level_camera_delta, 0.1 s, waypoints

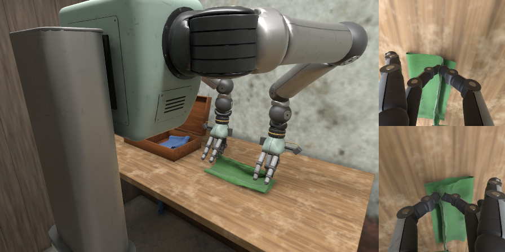R 300 469 804, -10 99 -10, -65 -14 -74, 0, tips 0 -12 143, 23 87 142, 0 4 143, -23 77 145. L 122 468 971, -9 99 -10, 65 14 74, 0, tips 0 5 144, 23 -84 143, 0 -7 149, -23 -89 140. Base. Camera 520, -1 32 95, 100 2 0

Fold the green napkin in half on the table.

R504516505502500498500t500517492i500501499m500480488r500501499 L504516505503500498500t500480488i500494497m500536477r500500500 B500499500
